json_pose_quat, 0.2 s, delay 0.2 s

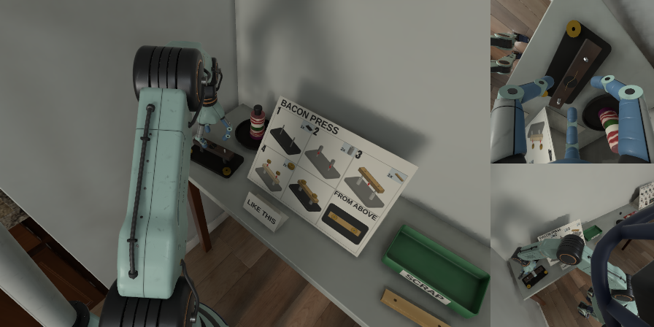R 538 229 107, 0 0 -100, 99 -14 0, 65, tips 0 -41 147, 35 21 147, -35 20 146. Base. Camera -71 -189 811, 59 29 -76, 43 -90 -1
{"arm": {"position": [0.538, 0.229, 0.107], "rotation": [0.000, 0.754, 0.657, 0.001], "gripper": 0.065, "thumb": [0.000, -0.041, 0.147], "index": [0.035, 0.021, 0.147], "middle": [-0.035, 0.020, 0.146]}, "base": [0.000, 0.000, 0.000]}

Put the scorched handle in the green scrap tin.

{"arm": {"position": [0.538, 0.229, 0.085], "gripper": 0.066, "thumb": [0.000, -0.042, 0.146], "middle": [-0.035, 0.021, 0.146]}}
